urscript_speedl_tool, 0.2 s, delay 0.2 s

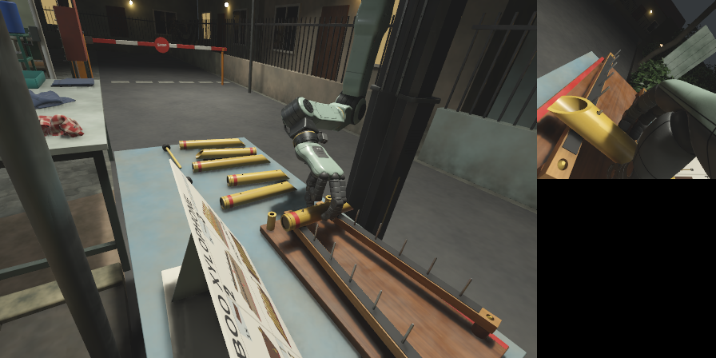R 161 362 529, -4 95 -29, 49 -24 -84, 47, tips 20 22 149, 31 88 150, 8 87 149, -13 51 68. Base. Camera 463, 4 48 88, 100 -9 0

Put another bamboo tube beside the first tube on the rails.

speedl(in_tool([-0.023, -0.002, -0.122, 0.02, -0.05, -0.02]), a=5)
rq_move(153)
set_thumb([0.000, 0.000, 0.000])
set_index([0.000, 0.000, 0.000])
set_middle([0.000, 0.000, 0.000])
set_ring([0.000, -0.009, 0.010])
set_base([0.000, 0.000, 0.00])
